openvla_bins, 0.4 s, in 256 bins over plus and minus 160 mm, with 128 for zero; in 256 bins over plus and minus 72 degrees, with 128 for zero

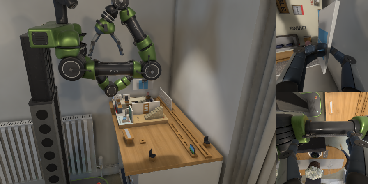R -151 -188 989, -1 93 37, 97 -8 21, 126, tips 0 -75 146, 12 74 147, -12 74 147. L 50 -94 1815, -4 77 63, -10 -63 77, 2, tips 0 21 147, 12 3 136, -12 3 136. Base. Camera 1636, 1 -93 -37

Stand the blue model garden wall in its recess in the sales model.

128 128 128 128 128 128 255 128 128 128 128 128 128 128 128 128 118 158 153 128 122 126 0 128 128 128 128 128 128 128 128 128 128 128 128
